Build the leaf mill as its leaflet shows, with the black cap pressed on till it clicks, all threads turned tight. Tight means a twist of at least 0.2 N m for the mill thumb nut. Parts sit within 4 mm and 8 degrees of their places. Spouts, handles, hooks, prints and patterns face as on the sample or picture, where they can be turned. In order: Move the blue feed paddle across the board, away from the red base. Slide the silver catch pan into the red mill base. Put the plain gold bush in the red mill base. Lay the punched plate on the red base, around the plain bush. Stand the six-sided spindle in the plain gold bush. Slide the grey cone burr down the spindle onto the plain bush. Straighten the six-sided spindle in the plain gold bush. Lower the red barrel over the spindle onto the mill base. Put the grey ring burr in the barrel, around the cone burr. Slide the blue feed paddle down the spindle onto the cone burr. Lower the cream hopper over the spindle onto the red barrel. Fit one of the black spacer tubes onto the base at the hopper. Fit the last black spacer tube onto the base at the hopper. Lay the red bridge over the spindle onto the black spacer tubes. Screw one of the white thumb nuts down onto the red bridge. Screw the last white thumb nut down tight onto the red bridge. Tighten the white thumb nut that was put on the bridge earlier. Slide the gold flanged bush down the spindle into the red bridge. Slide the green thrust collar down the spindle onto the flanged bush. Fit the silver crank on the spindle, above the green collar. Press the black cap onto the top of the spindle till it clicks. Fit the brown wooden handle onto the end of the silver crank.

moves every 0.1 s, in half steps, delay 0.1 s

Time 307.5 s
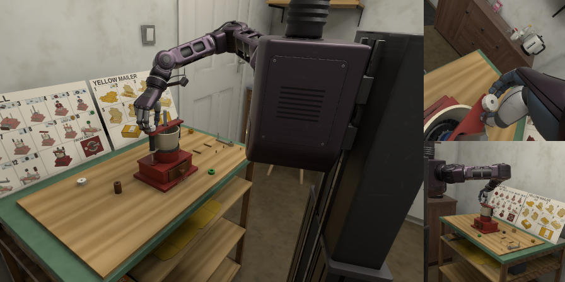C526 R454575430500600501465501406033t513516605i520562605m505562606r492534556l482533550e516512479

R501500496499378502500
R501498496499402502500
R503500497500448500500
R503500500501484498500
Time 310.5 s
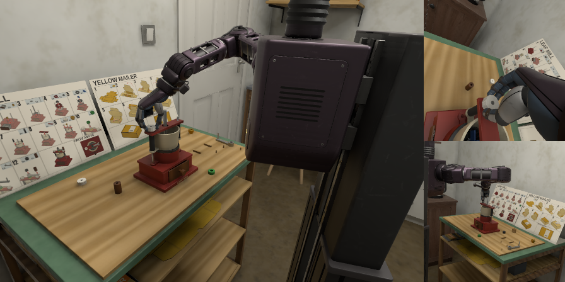C526 R454575429500600500403500476019t512523604i520555605m505556606r492535548l482535543e523515481

R500500497500618500500e401470462
R501502496501620498500e372404424
R501500498501622498500e367358385
R502498501504626498500t503511498m500490497r499501499e382362364
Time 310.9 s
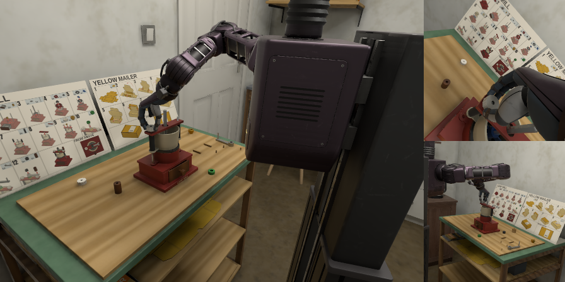C526 R454575429500600498414501550019t511524604i520555605m505557606r492535547l482535542e505508474

R504498501504626498500e408400365
R504498501503624497500e429426371
R506498500501612498500e450446386
R504498498501574498500
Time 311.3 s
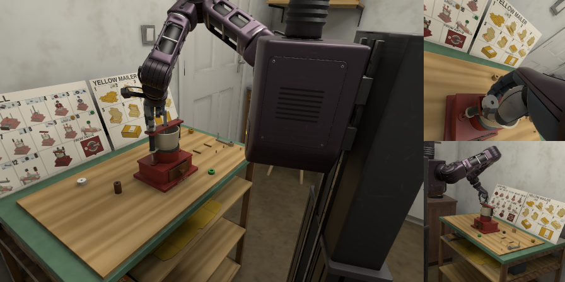C526 R454575430500600499480501598019t514523605i520555605m505555606r491536547l482535542e486486448

R503498497e489490470
hold
Rt499513496m499493497
Rt499513496
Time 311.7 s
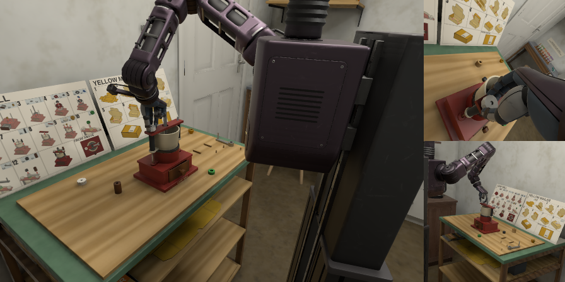C526 R454575430500600499512501599019t514523605i520554605m505555606r491536547l482535542e483482439

Rt499506499i500497500m500497499
Rt500499500i500501500m501500500
R503500497502500501500t500497500i500502500m501502500
R503500497t500496500i500504500m500504500
Rt499494500i500507500m500508500r500499502l500499502
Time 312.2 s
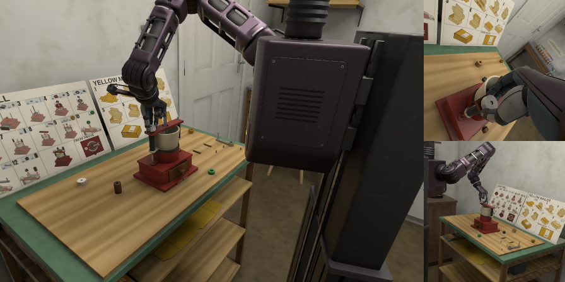C526 R454575430500600500512500599022t514521605i520556605m506556606r491536547l482535542e483482439

Ri500507500m500506500r500499503
Rt499498500i500503500r500498506l501498505
Rm500500499r500500504l500499503
R501498498500470500500r500500502l501498503
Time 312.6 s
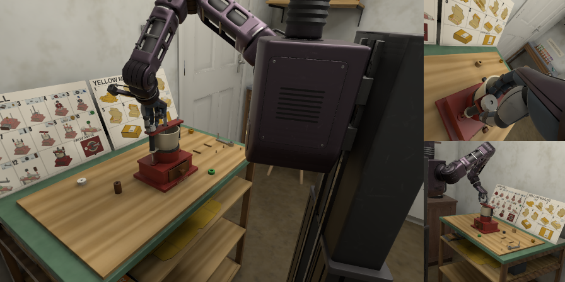C526 R454575430499600500512500599035t513516605i520563605m506563606r491535550l482534545e483482439

R501498498500426500500r500500502l501499502e522498535
R501500498500392500500l501499502e539506565
R501500498500382500500e555520590
R501500496500380500500r500500502l500500501e572536607
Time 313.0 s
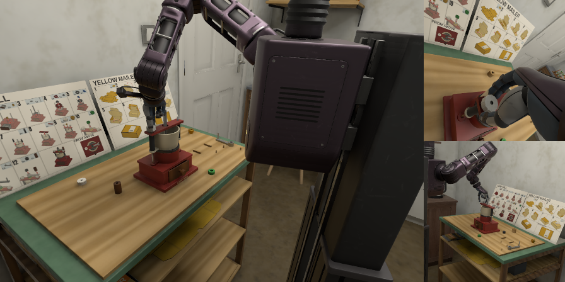C526 R454575430500600500470500596033t513516605i520562605m506562605r491534553l482532548e487482445

R501498496500380500500e592552616
R501498496499378502500e609564612
R500498497500380503500l500501501e617570600
R500498497500388503500e605562574
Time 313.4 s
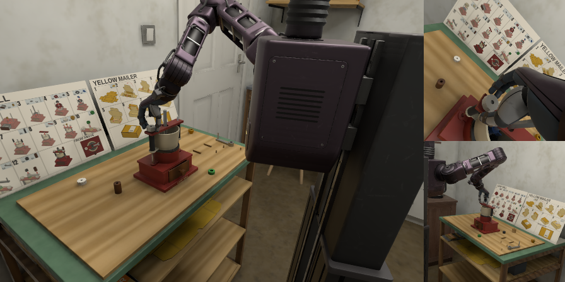C526 R454575429501600500409501543033t513516605i520562605m506562605r491534555l482532549e503491467

R498500499502400501500
R498500499500410500500
R498498499500418500500
R498498499499426502500e519516511
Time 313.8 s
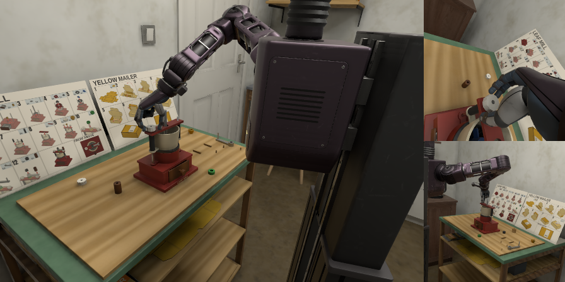C526 R454575429501600501404501473033t513516605i520562605m506562605r491534555l482533550e519500477

R498498499500432503500e508524509
R498500499502430501500e501544511
R500500497501420498500
R503500497500410500500
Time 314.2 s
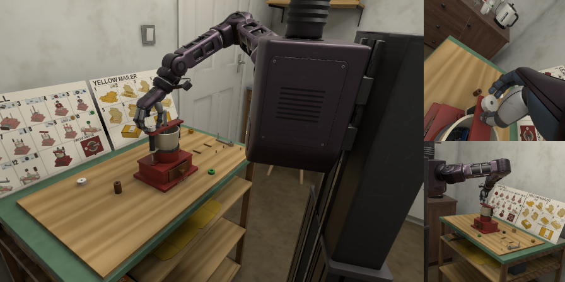C526 R454575430500600501427500431033t513516605i520562605m506562605r491534555l482533550e521505479

R502498494499400502500
R502500494499388502500
R501500496500380500500
R501500496500378500500e413506460
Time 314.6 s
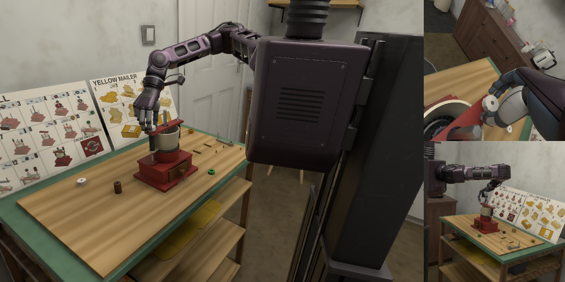C526 R454575430500600500486500401033t513516605i520562605m506562605r491534555l482533550e513513478

R501498496500406500500
R501498496500450500500
hold
hold
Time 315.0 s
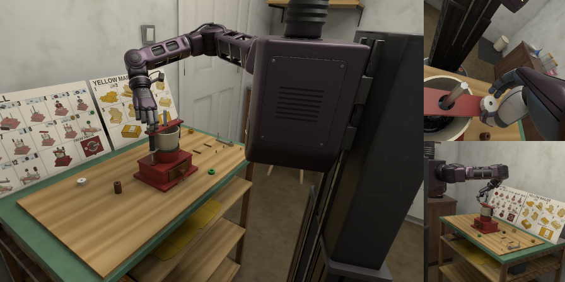C526 R454575429500600499546499411033t513516605i520562605m506562605r491534555l482533550e500514471

hold
Rt500506500i500494500m500496501
hold
Rt500506500i500494500m500495500
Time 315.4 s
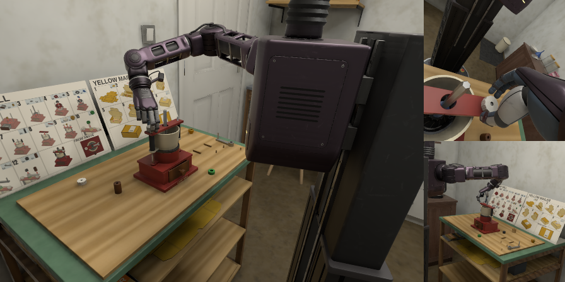C526 R454575429500600500547500412031t513517605i520561606m506562605r491534555l482533550e499514471

R501498498t500501500i500494500m500494500
Ri500494500m500494500
Ri500499500m500494500
Rt500506499i499497499m500498499
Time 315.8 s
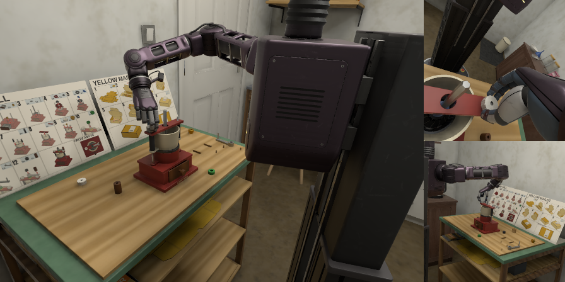C526 R454575429500600500547500412022t513520605i520554606m506555606r491534555l482533550e499514471

Rt500511497i499496498m499498498r500500499l501500499
Rt501512497i499495498m499497498r500500497l501500498
hold
Ri499494499m500495498l500500498
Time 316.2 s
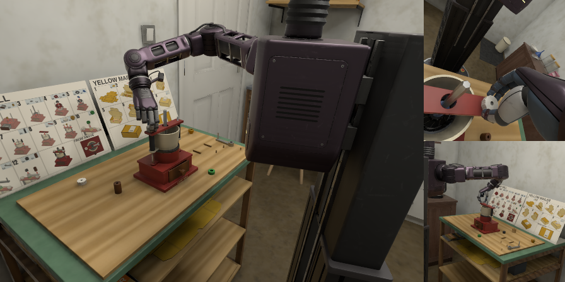C526 R454575429500600500547500412020t513522605i520554605m505555605r491534554l482533549e499514471

R501498498t501509498r500500498l500500498
R500498500500510500500r500500498
R500498500500550500500
R500498500500592500500r500500498l501501498e569494536
R500498500500616500500t501511498i499493498r500500498
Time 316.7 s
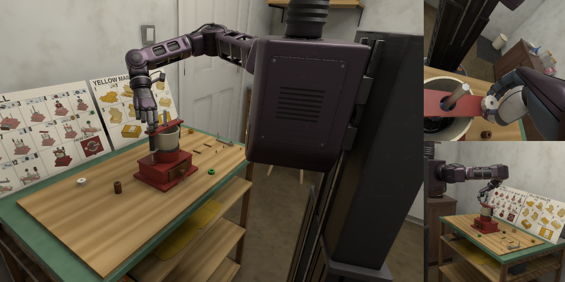C526 R454575429500600500536500407020t513522605i520555606m505554605r491534551l482533547e502514473

R500498500500620500500t502511497i499492497m500495498r500500498
R500498500500610500500t502512497i499491497m500494498r500501498l500500498
R500500500500602500500i498491497
R501500498500594500500t502511497e543498511
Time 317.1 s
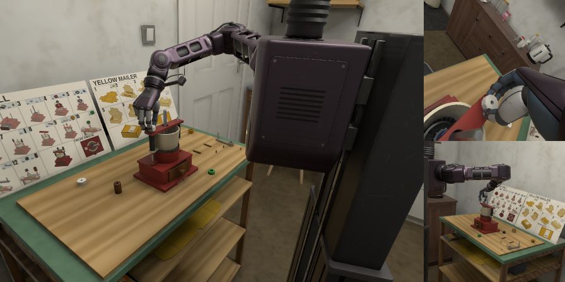C526 R454575430500600501460501408019t512523604i521555606m505555605r492534549l482534544e517512479

R501498498499588502500r500501499l500501499e538514511
R501498498499586502500e526526509
R501498498500590500500
R501498498502596501500
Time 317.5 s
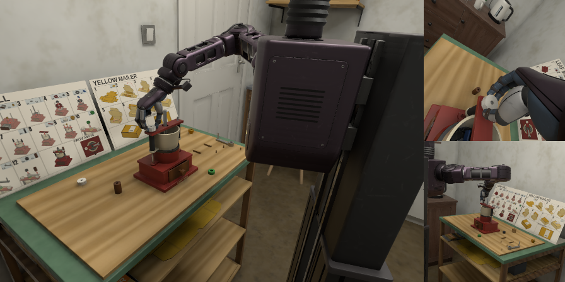C526 R454575430501600500415500448019t512523604i520555606m505555605r492535548l482535543e524514481

R500498500502602501500
R500498500502612501500
R500500497500620500500e396466458
R500500494500620500500e374402426
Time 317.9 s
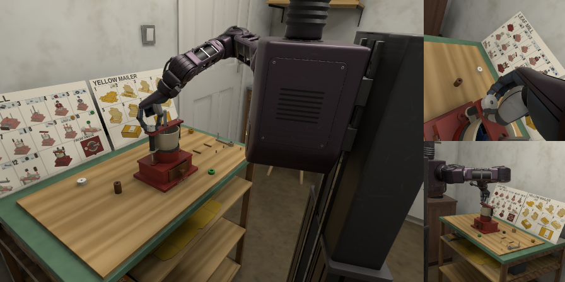C526 R454575430501600500401501515019t512523604i520555606m505555605r492536547l482535543e517515479

R501498498500620500500e371358383
R503498500503624500500t505511497r500501499e385366364
R503498500504624498500e411402368
R503498500501624498500e432428373
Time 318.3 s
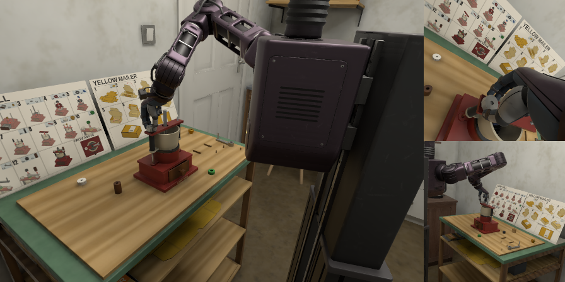C526 R454575430500600499444501583019t512522604i520554605m505554605r492536547l482535543e493494460

R503498500500610500500e452446390
R501496498500568500500
R500496497500526500500
R501498498
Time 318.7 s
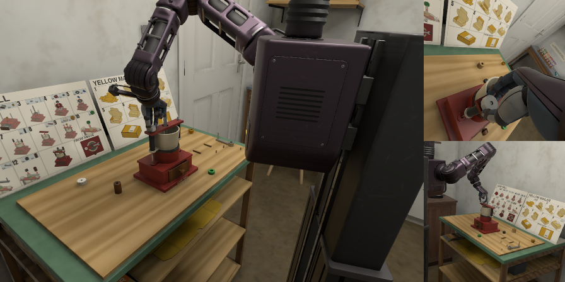C526 R454575430500600500511500599019t513522604i520554605m505554605r492536547l482535543e483483440

Rt502510498i499493498m500497499
Rt502509498i499494498m500498499
Rt501504499i500497499m500499499
Rt500499500i500501500m500501500
Rt500497500i500503500m500502500
Rt500496500i499504500m500504500
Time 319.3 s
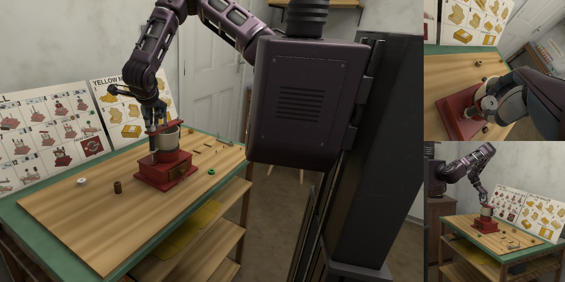C526 R454575430500600500512500599021t513521605i521555605m505554605r492536547l482535543e483483440

Rt500495500i500507500m500508500r500499501l500499501
Rt500497500r500498505l500498505
Rt500499500i500503500m500504500r500499504l500499504
R501500498500498500500r500498504
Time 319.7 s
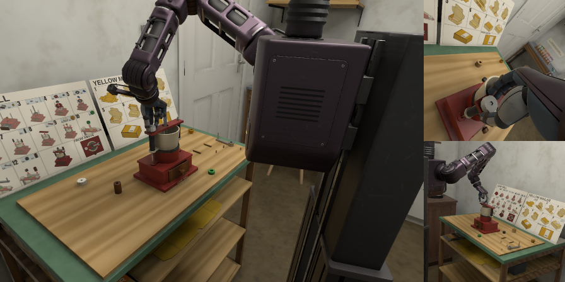C526 R454575430500600500512500599033t513516605i520561605m505561605r492535548l482534544e483483440

R501500498500466500500r500498503l500500501
R501500498500422500500l500500501e525494529
R503498497500390500500r500500503l501499503e543502561
R503498497502380501500e558520589
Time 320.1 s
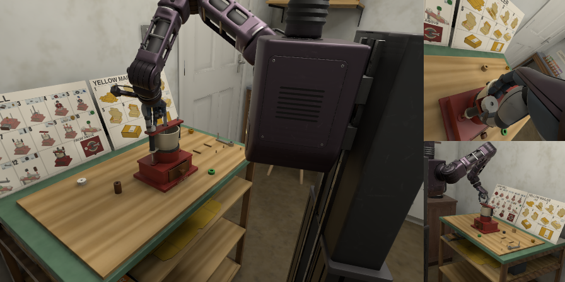C526 R454575430500600500489500599034t513516605i520562605m505562605r492533553l482533547e485482442

R501498496502378501500e575538609
R500500497499380502500l500500501e594554615
R500500497499380502500e610564611
R500498497500380500500e616568598
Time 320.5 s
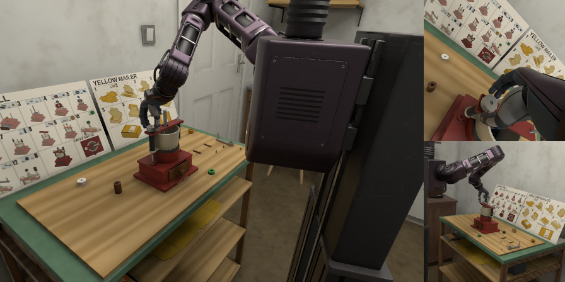C526 R454575430501600500419501559034t513516605i520562605m505562605r492533555l482533550e499488462

R501498498502388501500
R500498497500402503500
R500500497499412502500
R497500497500420500500
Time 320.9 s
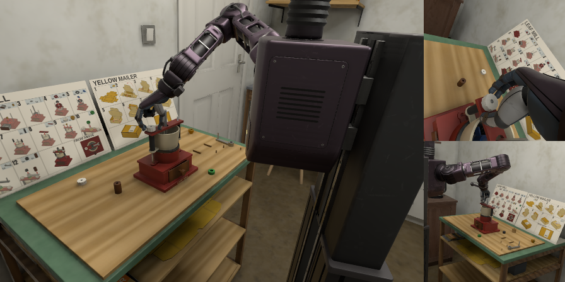C526 R454575430500600501401500486034t513516605i520562605m505562605r492533555l482533550e517499476

R497498500500426500500e513518509
R498498499500432500500e503530508
R500500497500430500500e502546513
R503500497500418500500
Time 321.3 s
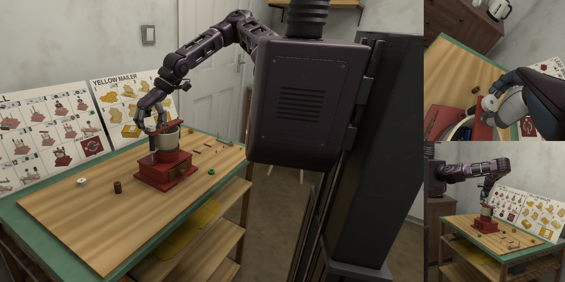C526 R454575430501600500420501439034t513516605i520562605m505562605r492533555l482533550e521503479

R503500497499408502500
R501498496499398502500
R500498494499388502500
R500498494500380500500e420512468
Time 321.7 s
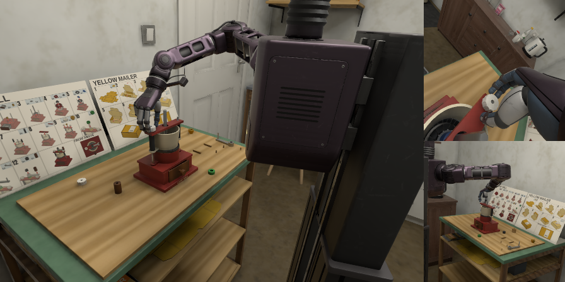C526 R454575430500600500469501405034t513516605i520562605m505562605r492533555l482533550e516512479

R501500496500380500500
R501498496500410500500
R501498498500456500500
hold
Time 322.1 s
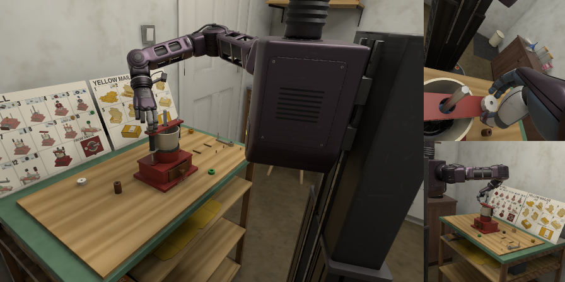C526 R454575429500600499542499409034t513516605i520562605m505562605r492533555l482533550e501514472

hold
R503500497
Rt500505500i500495500m500495500
hold
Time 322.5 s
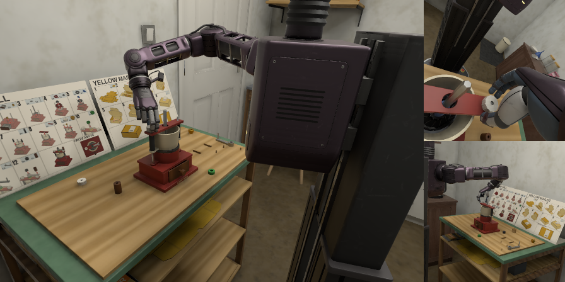C526 R454575430500600499547500412034t513516605i520562605m505562605r492533555l482533550e500514471

Rt500505500i500495500m500495500
Rt500505500i500495500m500495500
Rt500499500i500495500m500495500
Rt500499500i500494500m500495500
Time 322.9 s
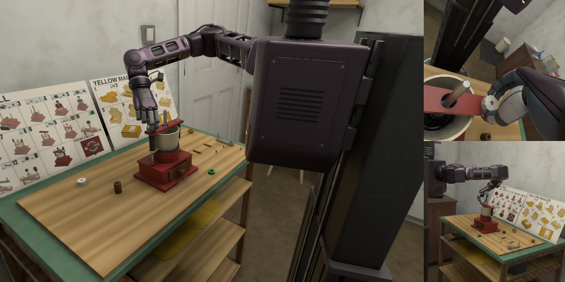C526 R454575430500600500547500412023t512521605i520556605m505556605r492533555l482533550e499514471

Rt500505499i500498499m500499499
Rt501511498i499498499m500499499r500501499l500500499
Rt501516496i499496498m500497498r500500497l501500498
Rt502514496m500495498
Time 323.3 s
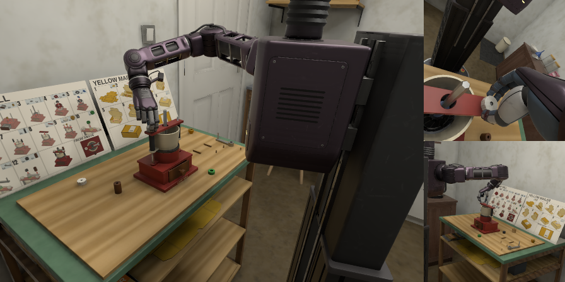C526 R454575429500600500547500412021t512521605i520554605m505555605r492534555l482533550e500514471

Ri499493498m500494498l501500498
Rt502512497r500500498l500500498
R502500494500514500500r500500498l500500498e509494505
R501500496502556501500r500500498l500500498
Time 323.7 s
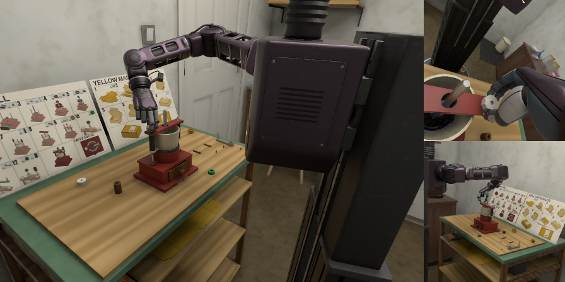C526 R454575430500600500546500411020t512522604i520554605m505555605r492533552l483533547e499514471

R503500497502596501500
R501500498500616500500r500500498l500500498e585494539
R501500498498618499500
R501500498500610500500
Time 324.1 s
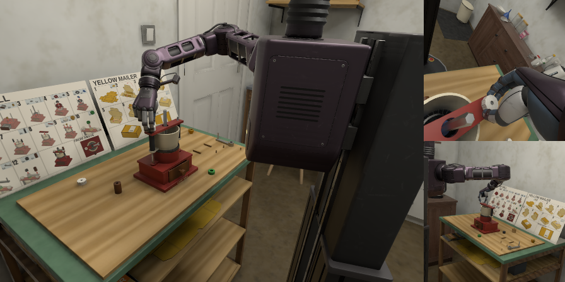C526 R454575429500600501485501401019t512522604i520554605m505554605r492533550l482533545e510513477

R501500498499600502500t503513497r499501499l500501499
R501500498499592502500e543500511
R503500497500586500500e535518512
R503500497500584500500e522530508
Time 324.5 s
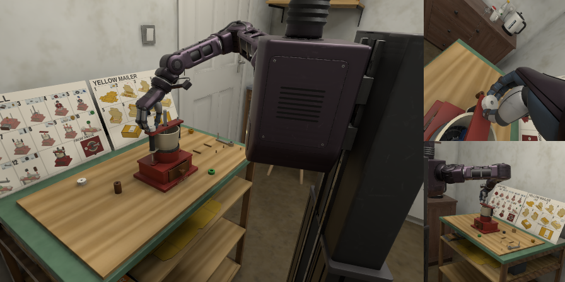C526 R454575429500600500426500433019t512522604i520554605m505555605r491534548l482534544e522511480

R501500498500588500500r500501499l500501499
R501500498500596500500
R500500497500604500500
R500500497500612500500
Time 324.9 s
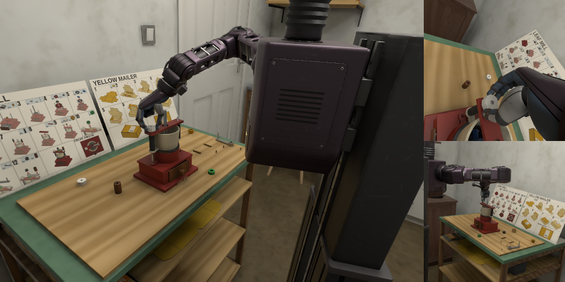C526 R454575429500600500401500488019t512523604i520555605m505555605r492535547l482535543e523515481

R500502497500618500500e395460457
R500502494501622498500e366392416
R500500497504624498500t504511497i499492498m499493497r500501499e363356380
R502500501505624497500e386374365
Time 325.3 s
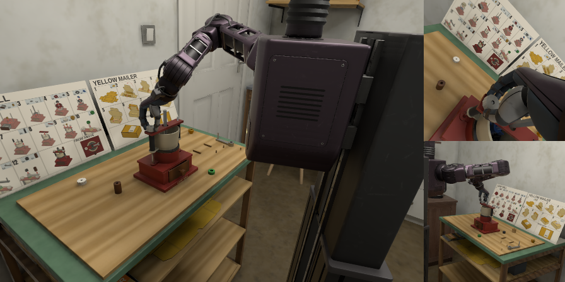C526 R454576429500600498422501563019t511523604i520555605m505556605r492535547l482535543e504507473

R502500501504624498500e411406365
R503498500503624497500e432428370
R503498500501606498500e455450393
R501498498503564500500t503512497m500495499
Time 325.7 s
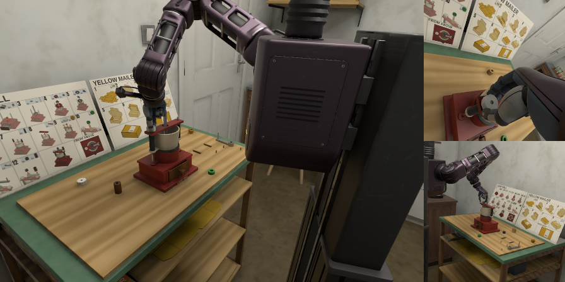C526 R454575430500600499494501600019t513523604i521555605m505554604r492536547l482535543e485486447

hold
hold
R501498498500500500500
Rt501511497i499494498m500496498
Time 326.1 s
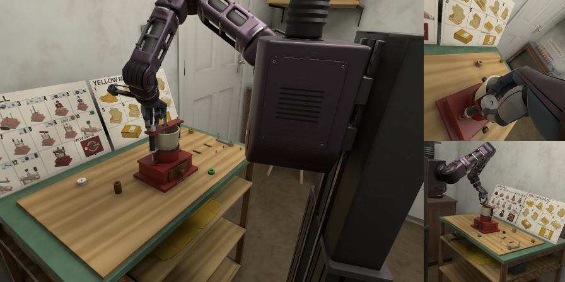C526 R454575430499600500512500599019t514522604i520554605m505554605r492536547l482535543e482483439

R501500498t500505499i499497499m500499499
Rt500499500i500501500m500501500
Rt500497500i500503500m500503500
Rt500496500i500505500m500505500
Rt500494500i500507500m500507500r500500502l500500502
Rt500497500r500499503l500499502
